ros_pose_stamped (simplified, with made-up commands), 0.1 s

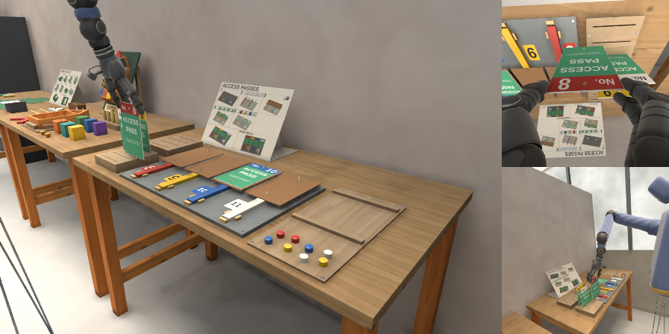R 617 100 230, 34 4 -94, 1 100 5, 121, tips 0 -76 177, 15 70 178, -15 64 178. Base. Camera 111 -1090 444, 63 70 -35, 74 -67 -1
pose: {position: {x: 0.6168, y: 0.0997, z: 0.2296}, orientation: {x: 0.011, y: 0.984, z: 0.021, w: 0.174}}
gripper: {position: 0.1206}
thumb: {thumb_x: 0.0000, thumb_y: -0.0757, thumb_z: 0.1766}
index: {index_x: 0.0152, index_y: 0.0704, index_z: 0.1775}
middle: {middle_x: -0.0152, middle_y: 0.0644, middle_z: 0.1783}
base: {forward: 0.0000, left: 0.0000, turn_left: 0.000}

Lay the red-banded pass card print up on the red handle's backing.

pose: {position: {x: 0.6290, y: 0.0469, z: 0.2273}, orientation: {x: 0.011, y: 0.988, z: 0.021, w: 0.149}}
gripper: {position: 0.1058}
thumb: {thumb_x: 0.0000, thumb_y: -0.0733, thumb_z: 0.1770}
index: {index_x: 0.0152, index_y: 0.0653, index_z: 0.1781}
middle: {middle_x: -0.0152, middle_y: 0.0648, middle_z: 0.1788}
base: {forward: 0.0000, left: -0.0001, turn_left: -0.001}
